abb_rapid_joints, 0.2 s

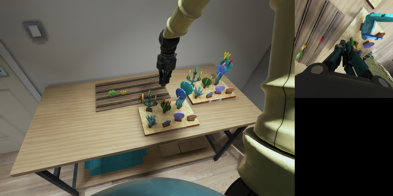R joints 150 13 -2 114 -17 -35 79, 669 -314 217, 1 1 -100, -96 -28 -1, 4. Torso joints 650. Base. Camera 127 -27 701, 66 -23 -71, -33 -94 0
MoveAbsJ [149.7,12.6,-1.9,114.1,-16.6,-35.3,79.3], vmax, fine, tool0;
g_MoveTo 4.5;
Set_torso [650.4];
Set_base [0.0,0.0,0.0];

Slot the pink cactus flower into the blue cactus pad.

MoveAbsJ [153.5,16.2,-4.5,115.4,-20.2,-38.1,75.0], vmax, fine, tool0;
g_MoveTo 0.0;
Set_base [0.1,0.1,0.0];
